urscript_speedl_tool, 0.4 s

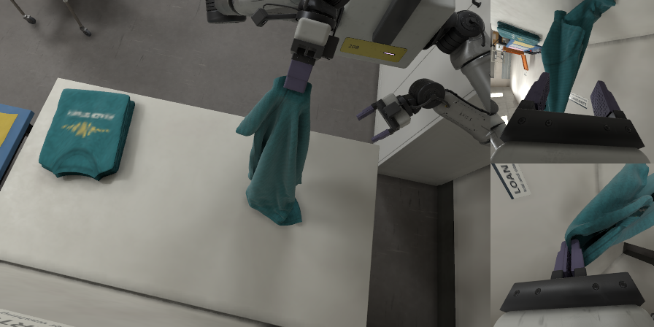R 110 479 329, -25 61 -75, 18 79 58, 3. L 395 808 408, -77 52 -36, 42 0 -91, 70. Base. Camera 1138, 3 94 34, 100 -3 0

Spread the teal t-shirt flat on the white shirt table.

speedl(in_tool([-0.007, -0.096, -0.027, 0.19, 0.34, 0.23]), a=5) # right
rq_move(255) # right
speedl(in_tool([-0.053, -0.034, 0.041, -0.32, -0.06, -0.18]), a=5) # left
rq_move(64) # left
set_base([0.000, 0.000, 0.000])
